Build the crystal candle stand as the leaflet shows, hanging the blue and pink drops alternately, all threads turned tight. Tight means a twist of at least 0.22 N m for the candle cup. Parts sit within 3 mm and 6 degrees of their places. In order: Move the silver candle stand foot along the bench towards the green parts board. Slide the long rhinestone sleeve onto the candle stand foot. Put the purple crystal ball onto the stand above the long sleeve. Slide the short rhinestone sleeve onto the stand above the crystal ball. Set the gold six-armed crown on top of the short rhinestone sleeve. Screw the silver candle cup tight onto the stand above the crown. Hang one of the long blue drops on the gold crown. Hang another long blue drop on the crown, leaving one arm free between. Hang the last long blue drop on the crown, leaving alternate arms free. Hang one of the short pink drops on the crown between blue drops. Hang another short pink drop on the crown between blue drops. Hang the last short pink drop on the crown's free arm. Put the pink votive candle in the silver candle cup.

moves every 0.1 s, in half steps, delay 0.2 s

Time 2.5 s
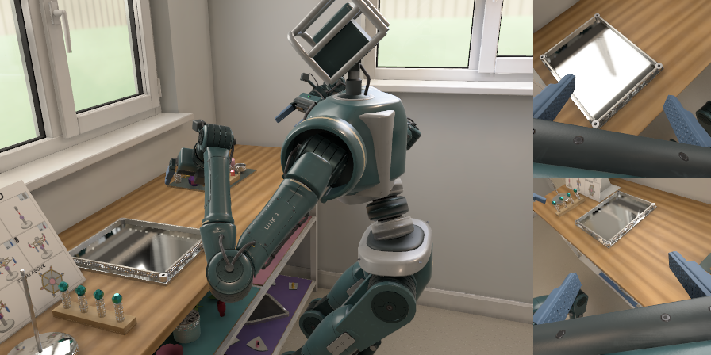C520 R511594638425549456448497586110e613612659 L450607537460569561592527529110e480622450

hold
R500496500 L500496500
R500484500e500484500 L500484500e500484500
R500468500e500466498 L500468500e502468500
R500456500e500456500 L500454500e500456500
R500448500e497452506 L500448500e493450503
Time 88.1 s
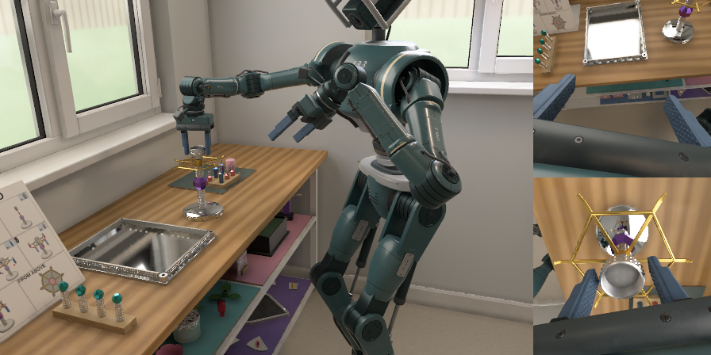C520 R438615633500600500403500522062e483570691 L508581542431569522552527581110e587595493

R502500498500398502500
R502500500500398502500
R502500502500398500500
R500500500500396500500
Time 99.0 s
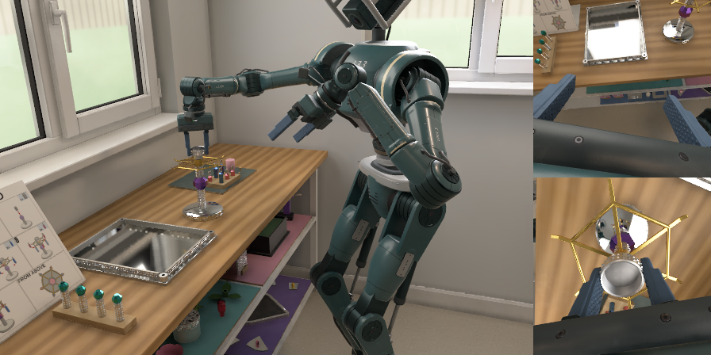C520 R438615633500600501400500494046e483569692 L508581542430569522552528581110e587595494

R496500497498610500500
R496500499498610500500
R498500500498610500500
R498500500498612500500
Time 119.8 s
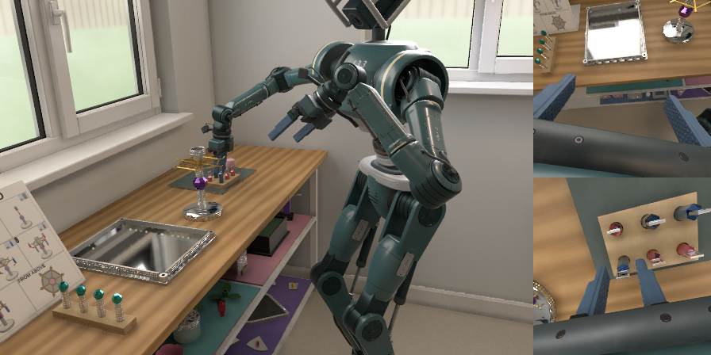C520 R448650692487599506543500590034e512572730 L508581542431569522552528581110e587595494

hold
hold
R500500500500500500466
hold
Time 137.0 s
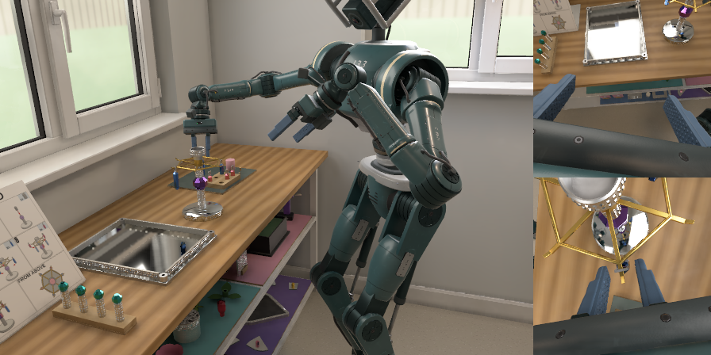C520 R438623655500594465400500501032e498575717 L508581542431569522552528581110e587595494

R488482518500516500500
R483492523500520498500
R476498528502526498500
R471502533502530500500
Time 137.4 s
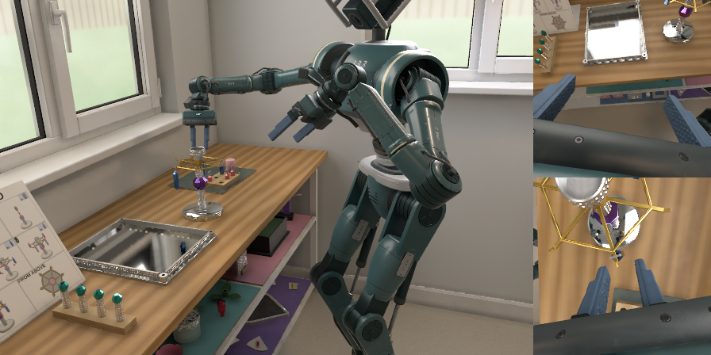C520 R436617658496594466401500512032e499572719 L508581542431569522552527581110e587595494

R470506537502534500500
R472510539502536498500
R472514539502536498500
R474516542502536500500
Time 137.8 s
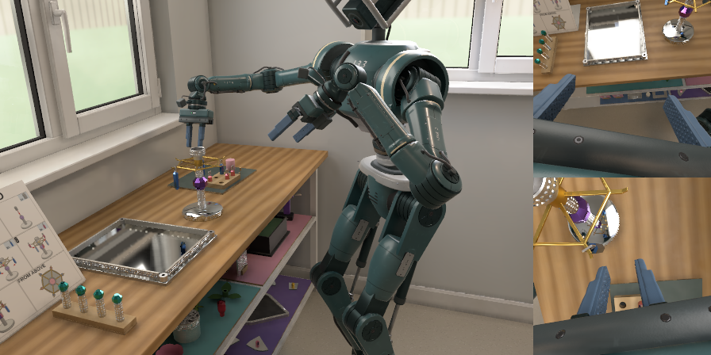C520 R431618665489594468405500532032e500571720 L508581542431569522552527581110e587595494

R477518545504536499500
R481518545502536498500
R483518544502534498500
R487520544502536498500
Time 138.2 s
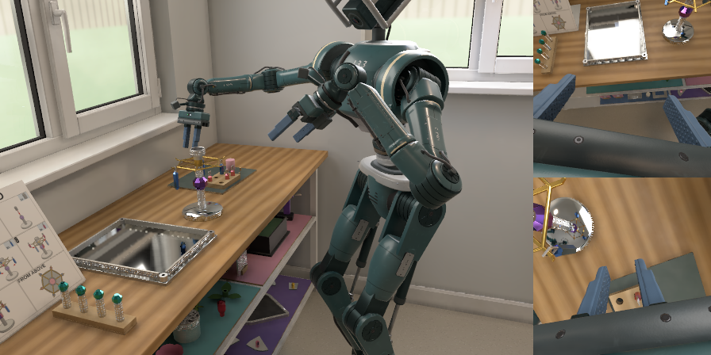C520 R425622676482595475419500559032e501571722 L508581542431569522552528581110e587595494

R491520545502536498500
R495520548503536496500
R499518547503536496500
R507520546503536496500
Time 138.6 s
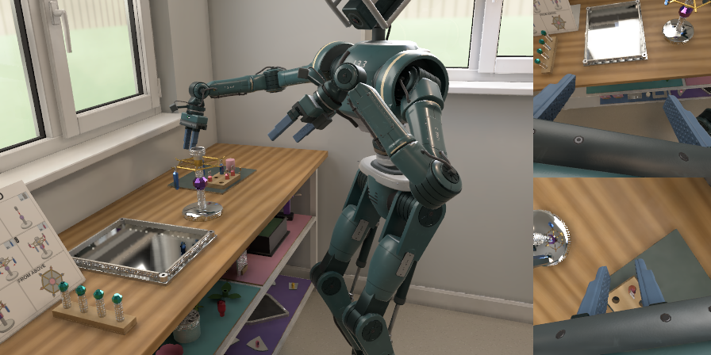C520 R422626686477596482438500579032e503571723 L508581542431569522552527581110e587595494

R513520547503536496500
R516516546503536496500
R520516545503536496500
R527514540501534496500
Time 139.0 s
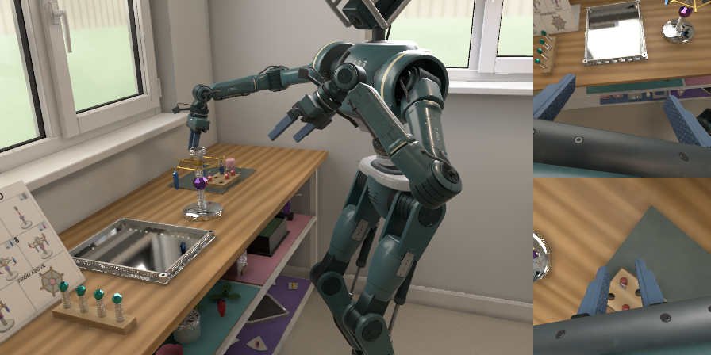C520 R424630696476597490462500593032e506571726 L508581542431569522552528581110e587595494

R531512541501534496500
R534512537501536496500
R536512533501536496500
R539510532501536494500
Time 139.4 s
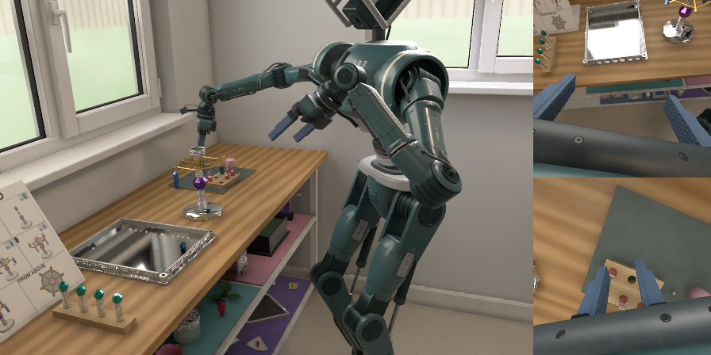C520 R430633705477597498488500599032e511569731 L508581542431569522552528581110e587595494

R541508530499534494500
R543510529499534494500
R544512525499534494500
R539512520499532496500
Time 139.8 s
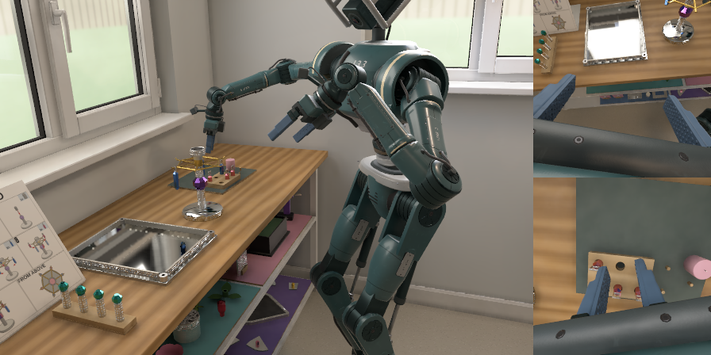C520 R439635712480598503515500599032e517565735 L508581542431569522552527581110e587595494

R535512517499530496500
R526514513499524496500
R517516507498518498500
R507510503
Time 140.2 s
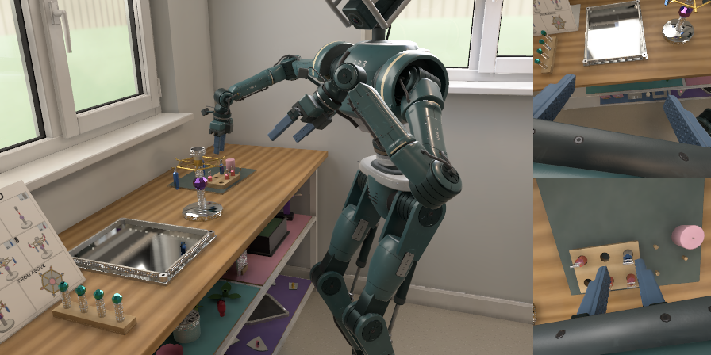C520 R447637716485599507538500592032e521562738 L508581542431569522552528581110e587595494

hold
hold
R498524500500500498500
R496548499
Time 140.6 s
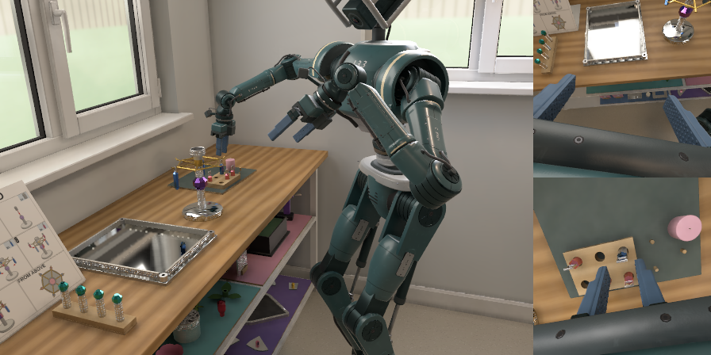C520 R449639717485599507543500590032e522561738 L508581542431569522552528581110e587595494

R496558499
R498552502
R498536502
R498522502
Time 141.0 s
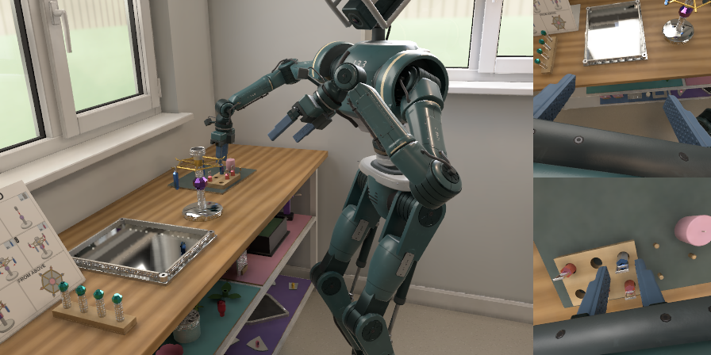C520 R448649717486599507543499590032e520565737 L508581542431569522552527581110e587595494

R500510500
hold
R500500500
R500500500500500500468
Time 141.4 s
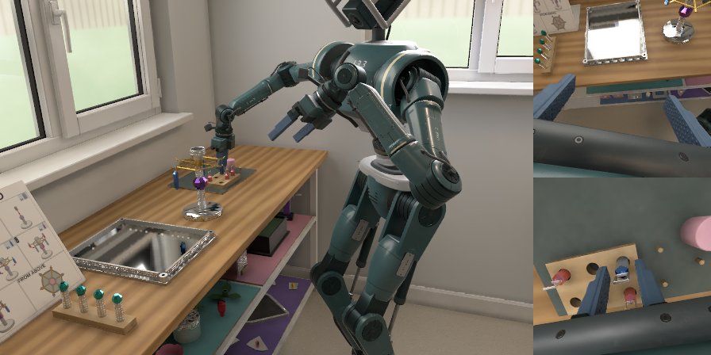C520 R447653717486599507543499590032e518567735 L508581542431569522552528581110e587595494

hold
hold
hold
hold
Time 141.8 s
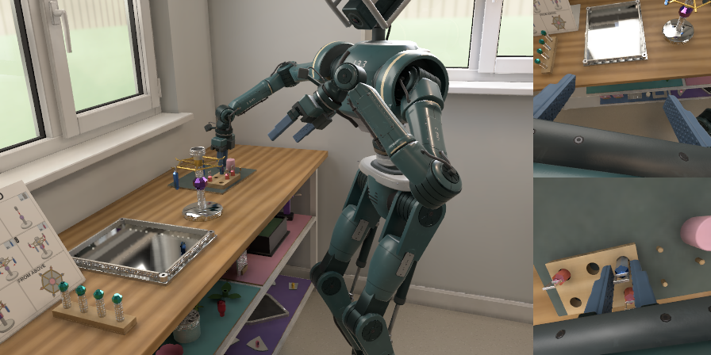C520 R447653717486599507543499590017e519567735 L508581542431569522552528581110e587595494

hold
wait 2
R500476500
R500452500
R503432494502496502500
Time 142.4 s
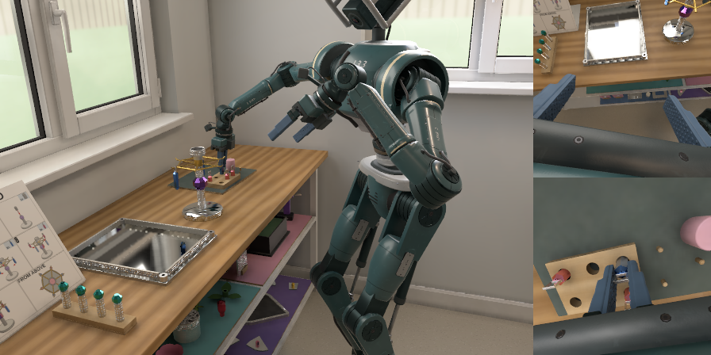C520 R448653717486599507543499590015e519567735 L508581542431569522552528581110e587595494

R509422485503492507500
R520420469503490507500
R532422451503490507500
R539430436503490507500
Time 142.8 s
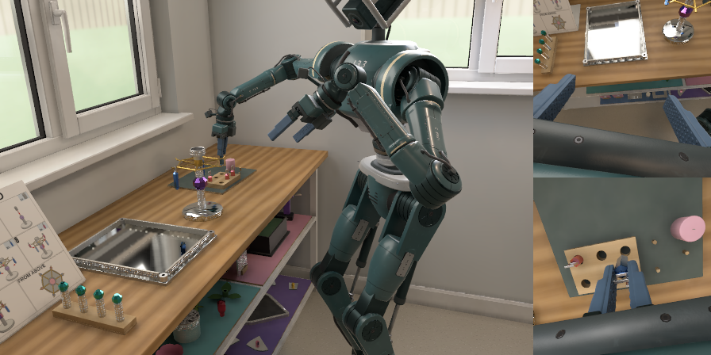C520 R449638715483598508540499592015e522561738 L508581542431569522552528581110e587595494

R543442427501492504500
R542452418501494504500
R541460412501494504500
R538466408
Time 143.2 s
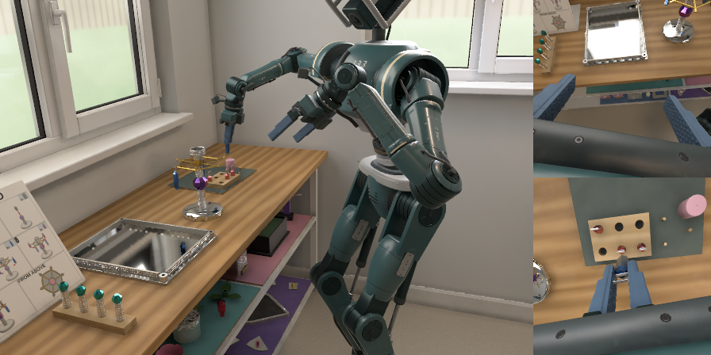C520 R458623700478597508534499594015e527555740 L508581542431569522552528581110e587595494

R537472405500498502500
R533478404e444536471
R529482402
R523484401498502500500
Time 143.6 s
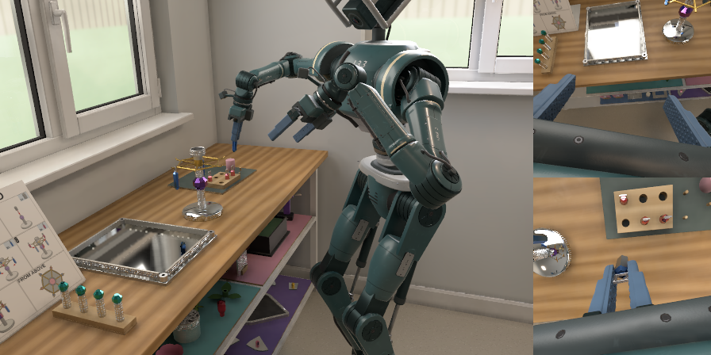C520 R466617679476597508531500595015e522560738 L508581542431569522552528581110e587595494

R521490400498504498500
R516494397498506498500
R512500396498508498500
R506504393499510496500e427522404
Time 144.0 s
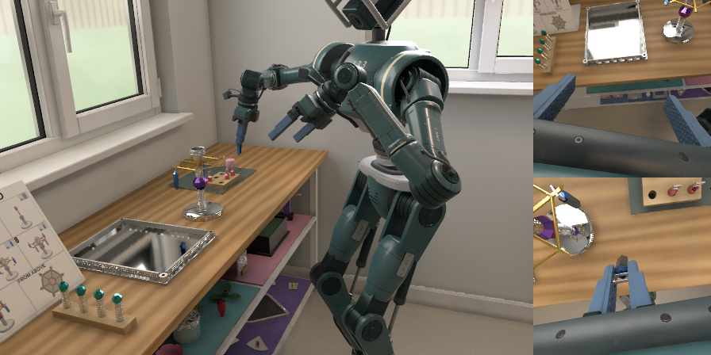C520 R471614657477597508533500594015e506569726 L508581542431569522552528581110e587595493

R502510394497510493500e433490404
R493516397497510493500e442478407
R484522403497512495500e456492410
R475530420495512495500
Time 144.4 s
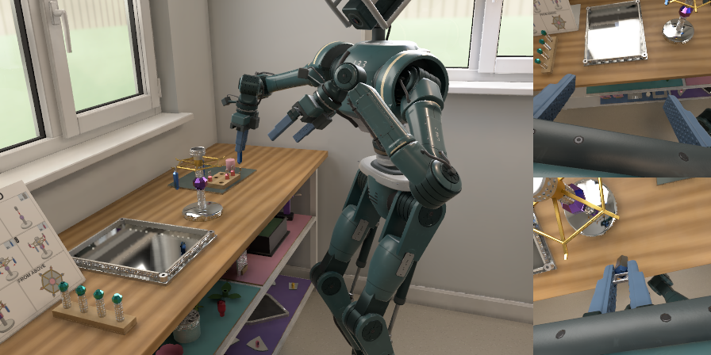C520 R472615634481598509540499592015e489574705 L508581542431569522552528581110e587595493

R469538441495510495500
R467538469497510495500
R471532490497508495500
R484518501
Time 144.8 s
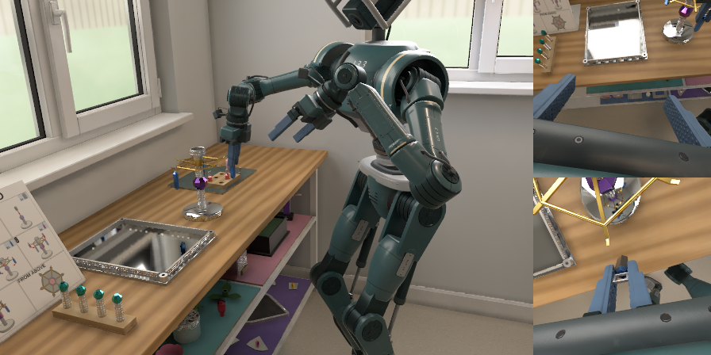C520 R466622619485599509548499588015e483575688 L508581542431569522552528581110e587595493

R494508501
hold
R500500500
R500500502
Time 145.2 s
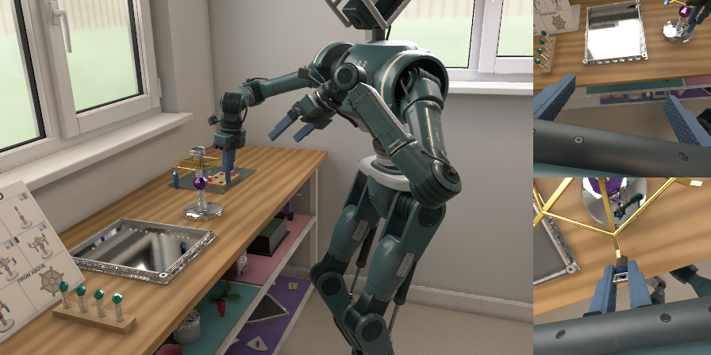C520 R463626618487599508550500586015e483577687 L508581542430569522552528581110e587595494

R490502508
R483506513500502500500
R481508513
R482506511
R484506509
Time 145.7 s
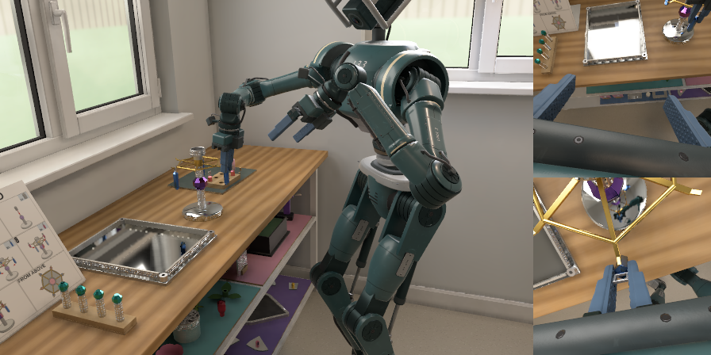C520 R461626620487599508551500586015e483577688 L508581542431569522552527581110e587595494

R486508510
R488508508
R489506506
R493508503
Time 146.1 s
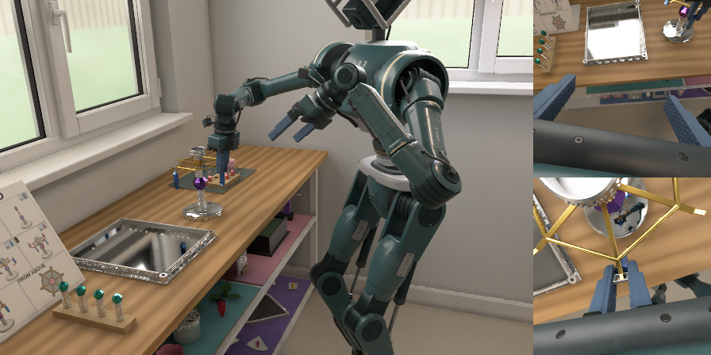C520 R457628622487599508551500586015e484577689 L508581542431569522552527581110e587595494

R496508501
R498506500
hold
hold
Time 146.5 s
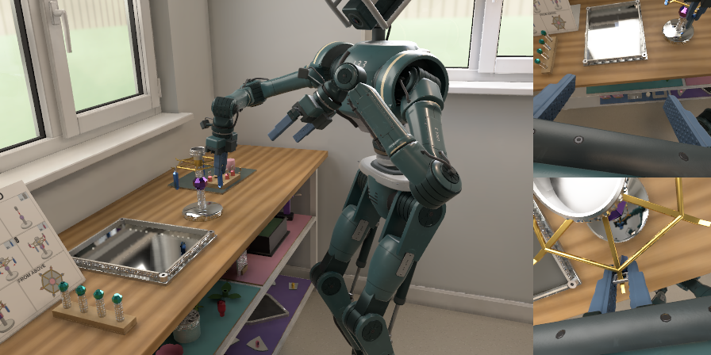C520 R456629623487599508551500586015e484577690 L508581542431569522552527581110e587595494

hold
R502500500500500500517
hold
hold
hold
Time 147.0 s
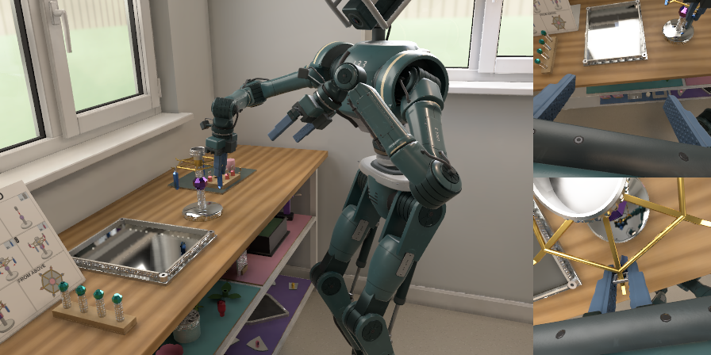C520 R456630623487599508551500586016e484577689 L508581542431569522552528581110e587595494

hold
hold
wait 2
R502476498
R505452497
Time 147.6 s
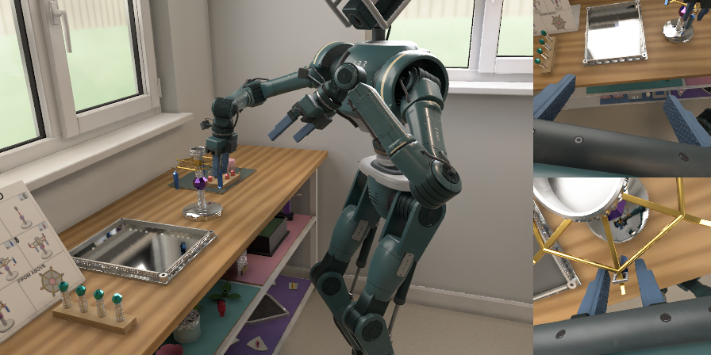C520 R456630623487599508551500586032e484577690 L508581542431569522552528581110e587595494

R506440501502498502500
R506444509
R502452533503496505500
R499460561505496507500
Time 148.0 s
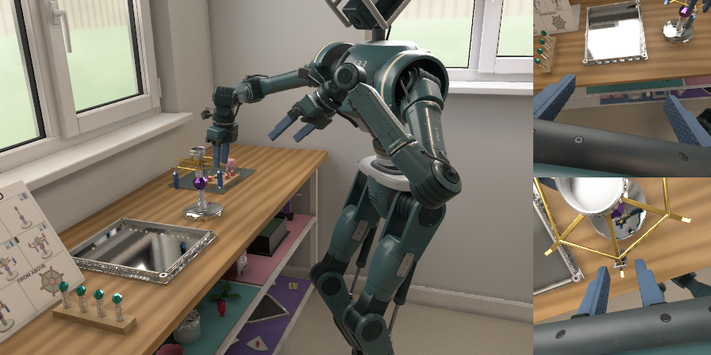C520 R457620623486599508550500586032e483574689 L508581542431569522552528581110e587595494

R494474584504494509500
R490486596505494507500
R485496601503494505500
R481504600503496505500
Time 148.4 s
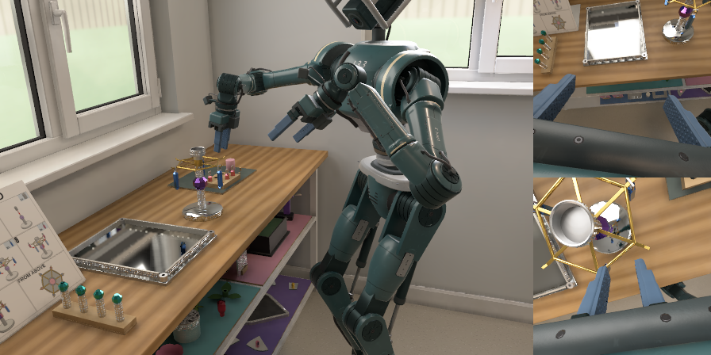C520 R456612637480597510547500588032e486569700 L508581542431569522552527581110e587595494

R479512600503496505500
R478518595502496502500
R474526595
R472534592500498498500
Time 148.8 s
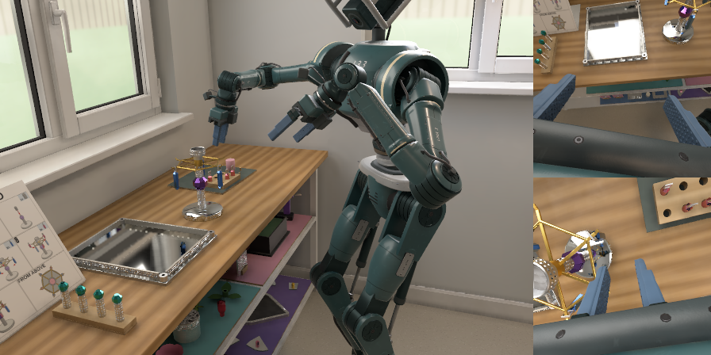C520 R453613656477597511544500590032e496567717 L508581542431569522552527581110e587595494

R471542588499498496500
R470548584499500496500
R467554577497500495500
R466562571497500493500e511498508
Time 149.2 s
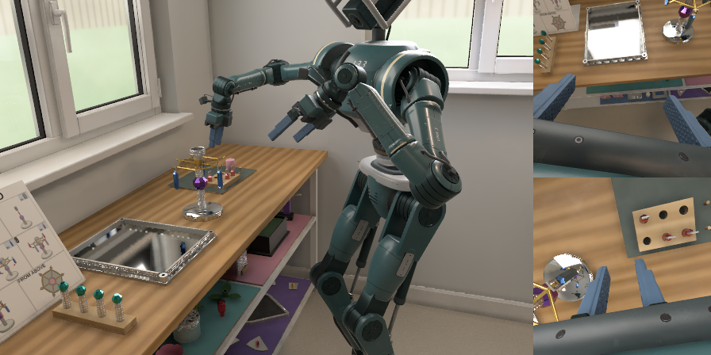C520 R446622679479597510543500590032e507565728 L508581542431569522552527581110e587595494

R470570559496500491500
R473572548496502491500
R482566531497502493500
R489550514497502495500
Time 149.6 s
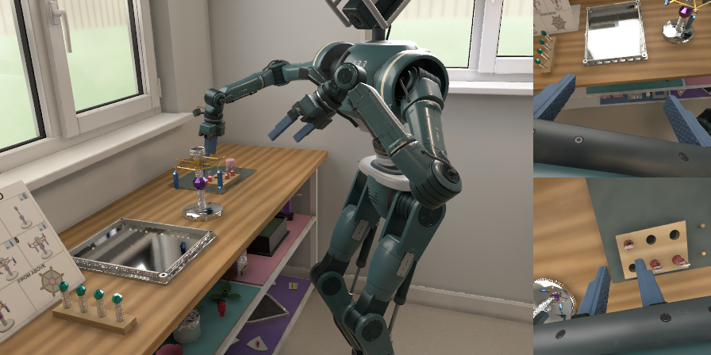C520 R439636694484598508543500590032e509565730 L508581542430569522552528581110e587595494

R497526506
hold
hold
hold
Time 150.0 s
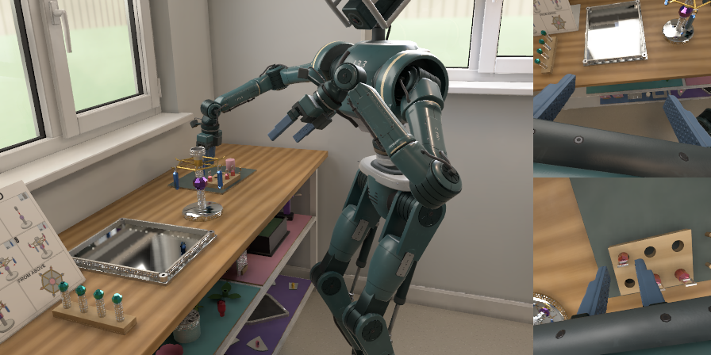C520 R437644697487599506544500590032e507569727 L508581542431569522552527581110e587595494

R500524500
R498548498
R498558498500500498500
R498550500
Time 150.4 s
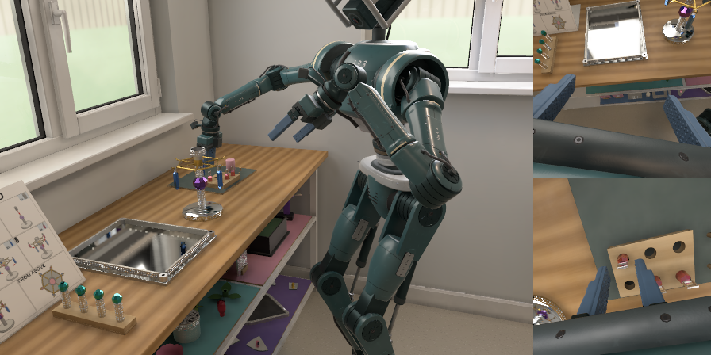C520 R437646698487599506544500590032e507570727 L508581542430569522552528581110e587595494

R500538502
R500522500
R500510500
hold
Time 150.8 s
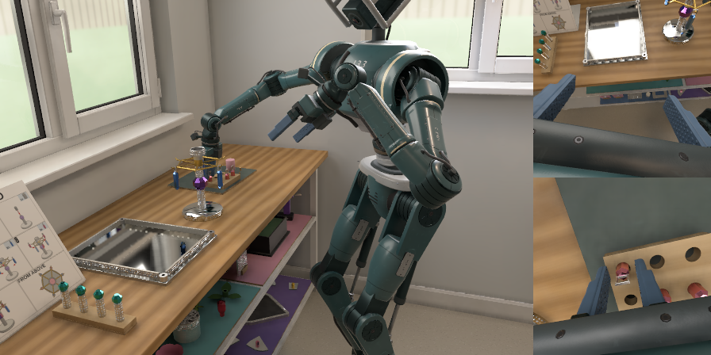C520 R437657698488599507544499590032e505574724 L508581542431569522552528581110e587595494

hold
R500500500500500500468
hold
hold
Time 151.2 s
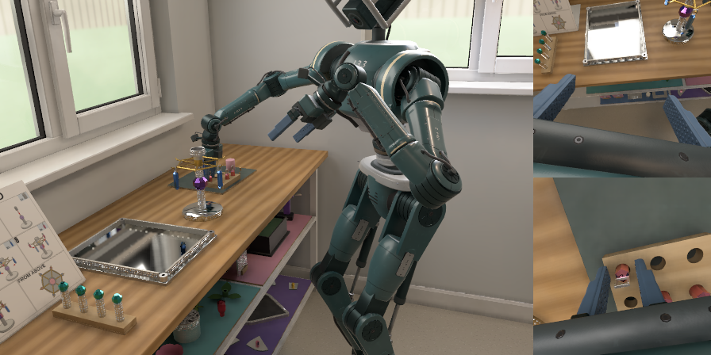C520 R437658698488599507544499590031e505575724 L508581542431569522552528581110e587595494

hold
hold
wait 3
R498476500
R496452499500500502500
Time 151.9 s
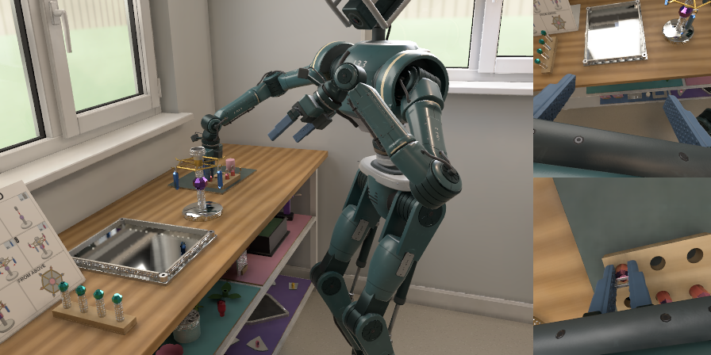C520 R437658698488599507544499590015e505575724 L508581542431569522552527581110e587595494

R489440494503502507500
R476438485506504511500
R458436465508506514500
R445436449509506516500
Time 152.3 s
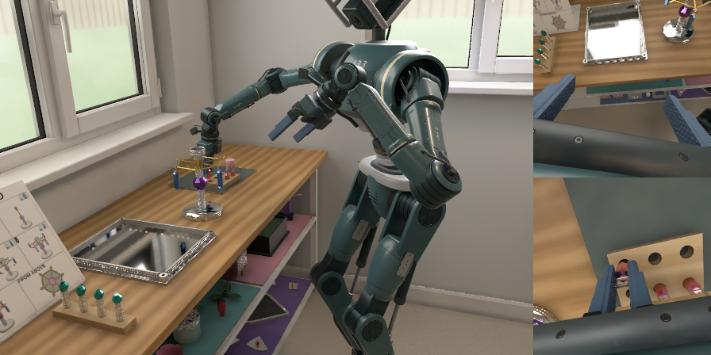C520 R436652698487599507544500590015e506572726 L508581542431569522552528581110e587595494

R441438436508506514500
R444444430506504511500
R450450423505504507500e449494439
R455454418501504504500
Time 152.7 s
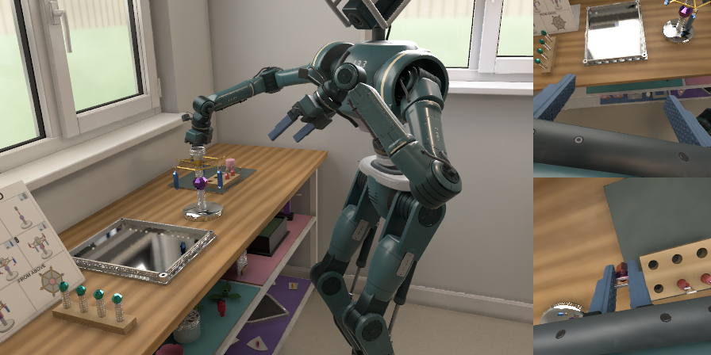C520 R425636687476596514548500588015e499571720 L508581542431569522552528581110e587595494

R462458413
R469460408498502498500
R476464404497502493500
R480466401494500491500
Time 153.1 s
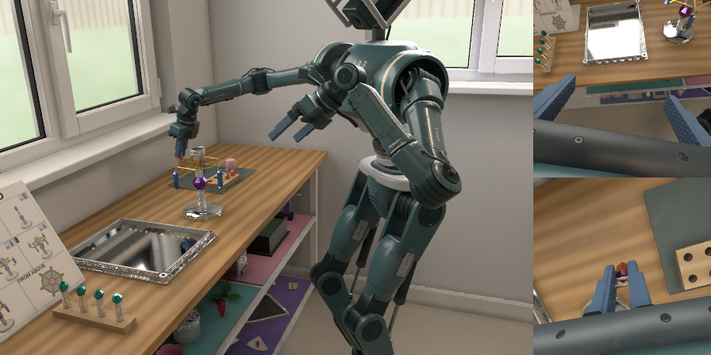C520 R415626669473595516551500586015e489570705 L508581542431569522552528581110e587595494

R489470398492500486500
R496476402491500484500
R501488419492498486500
R505500444494498491500
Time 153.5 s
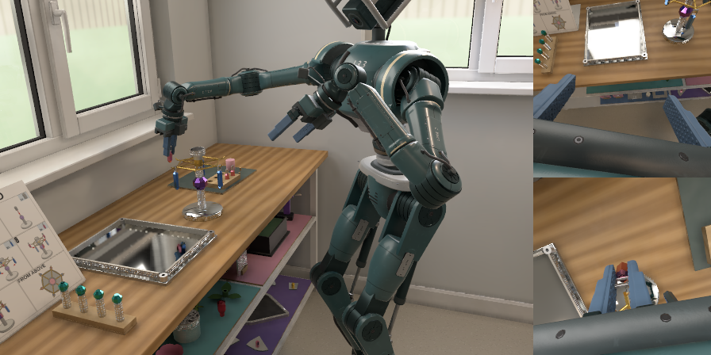C520 R411618648480597512551500586015e481567686 L508581542431569522552528581110e587595494

R503504472
R499500494498500498500
R500500500
R500500500
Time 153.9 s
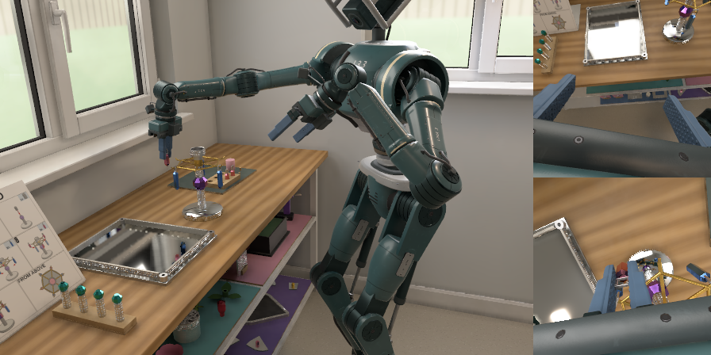C520 R411617635487599508551500586015e479566674 L508581542431569522552528581110e587595494

R499504504
R494516519
R493530537
R499536547
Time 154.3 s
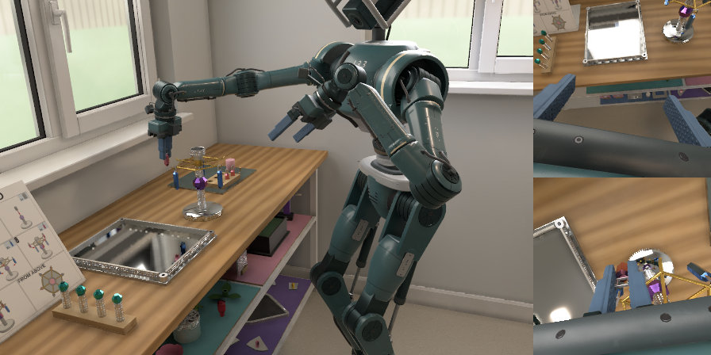C520 R411617635488599507551500586015e479566673 L508581542431569522552528581110e587595494

R506532544
R513524537
R521518528
R522510510
